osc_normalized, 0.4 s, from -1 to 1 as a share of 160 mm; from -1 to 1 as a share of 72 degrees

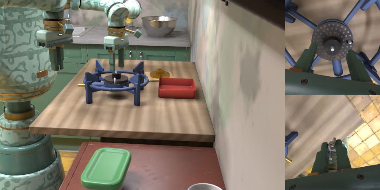R 345 -128 179, 0 0 -100, -11 -99 0, 14. L 406 143 126, 0 0 -100, 2 -100 0, 56. Base. Camera 1099 -969 473, -43 84 -34, 88 47 2

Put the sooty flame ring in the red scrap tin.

[0.000, 0.000, 0.000, 0.000, 0.000, 0.000, 1.00, -0.011, -0.004, -0.169, 0.000, 0.000, 0.000, 0.08, 0.000, 0.000, 0.000]
